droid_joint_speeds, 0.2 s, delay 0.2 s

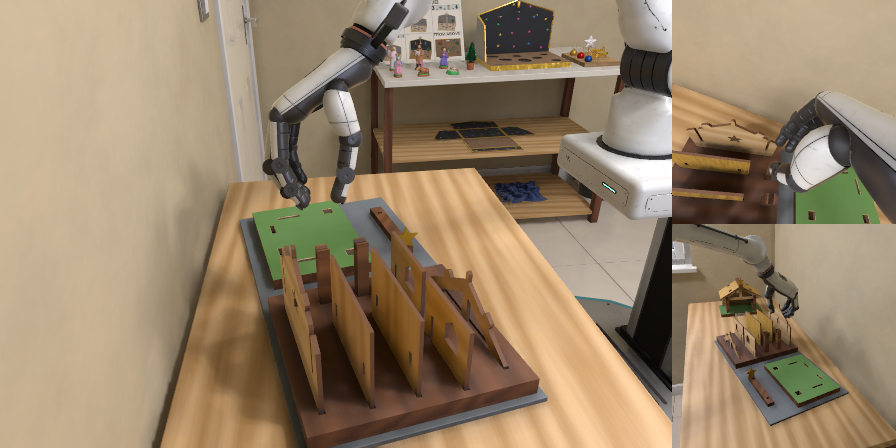R joints -22 36 71 -17 43 28, 781 325 220, -4 30 -95, 99 -12 -8, 28, tips 22 42 176, 30 91 178, 6 91 178, -18 92 173, -39 96 155. Torso joints 482. Base. Camera 833 994 533, -10 -87 -48, -99 13 -4

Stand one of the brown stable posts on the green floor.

[0.04, 0.05, 0.15, 0.14, -0.22, -0.01, 0.79, 0.000, 0.000, 0.000, 0.000, 0.000, 0.000, 0.000, 0.000, 0.000, 0.000, 0.000, 0.000, 0.000, 0.000, 0.000, 0.000, 0.000, 0.000, 0.00]
